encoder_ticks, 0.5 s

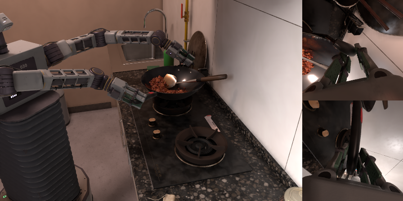R joints 111 -1 -111 88 -137 55 12, 655 241 219, 83 34 -45, 45 7 89, 33. L joints 122 91 -117 82 77 -40 -14, 645 768 224, 79 26 -56, -2 92 39, 23. Torso joints 260. Camera 1324 -643 867, -49 71 -51, 84 55 -3
3313,2031,790,3045,484,2669,2179,33,3435,3079,718,2976,2921,1598,1891,23,260

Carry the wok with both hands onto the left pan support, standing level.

3276,2020,777,3049,429,2677,2238,24,3413,3100,698,2987,2900,1648,1912,0,260
